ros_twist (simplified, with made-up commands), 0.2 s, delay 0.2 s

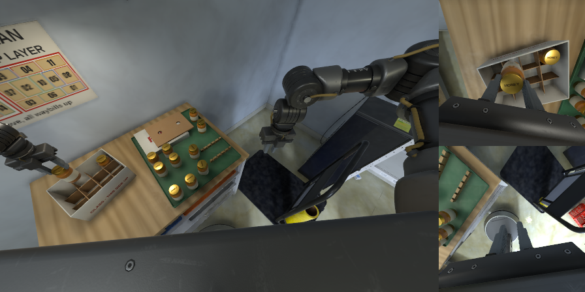R 440 -240 222, 0 0 -100, 0 -100 0, 22. L 441 631 185, 0 0 -100, 39 -92 0, 45. Base. Head -5 55. Camera 122 -5 728, 57 -5 -82, -8 -100 0

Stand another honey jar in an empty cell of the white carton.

right_twist: {linear: {x: 0.000, y: 0.000, z: 0.000}, angular: {x: 0.00, y: 0.00, z: 0.00}}
right_gripper: {position: 0.022}
left_twist: {linear: {x: 0.001, y: -0.002, z: -0.113}, angular: {x: 0.00, y: 0.00, z: 0.00}}
left_gripper: {position: 0.034}
cmd_vel: {linear: {x: 0.000, y: 0.000}, angular: {z: 0.00}}
head: {pan: 0.00, tilt: 0.00}
